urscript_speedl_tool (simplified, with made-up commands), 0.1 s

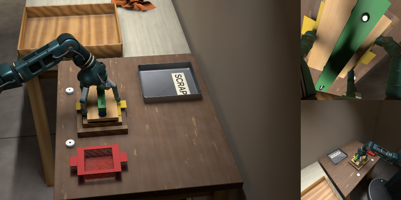R -175 991 1178, -1 100 0, -99 -1 -14, 122, tips 0 -84 151, 54 31 154, -54 31 153. Base. Camera 1061, 1 64 77, 100 -2 0

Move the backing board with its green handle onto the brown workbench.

speedl(in_tool([-0.008, 0.001, -0.050, 0.00, 0.00, 0.00]), a=5)
rq_move(70)
set_thumb([0.000, 0.003, -0.009])
set_index([0.000, 0.000, 0.000])
set_middle([-0.010, -0.010, 0.000])
set_base([0.000, 0.000, 0.00])
